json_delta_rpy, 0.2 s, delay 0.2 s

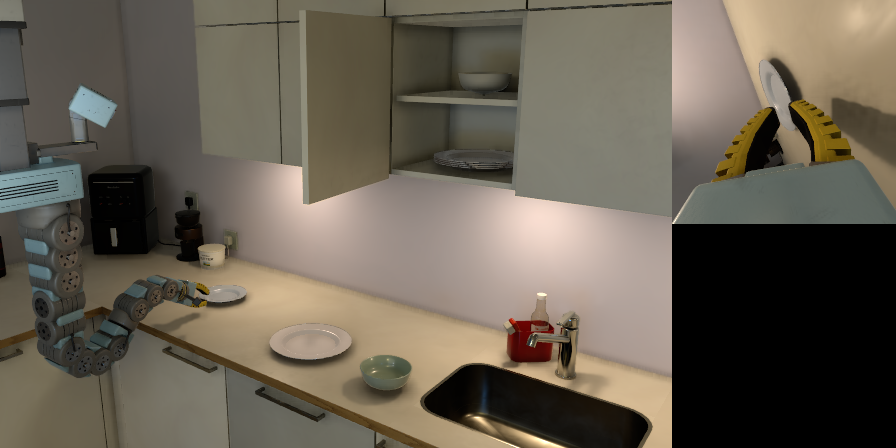R 681 93 956, 88 14 -46, -45 -9 -89, 17. Base. Camera -686 -1608 1789, 75 60 -26, 62 -78 -1

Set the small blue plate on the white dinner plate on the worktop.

{"arm": {"position": {"x": -0.3, "y": 2.1, "z": -0.2}, "grip": 0.17}}
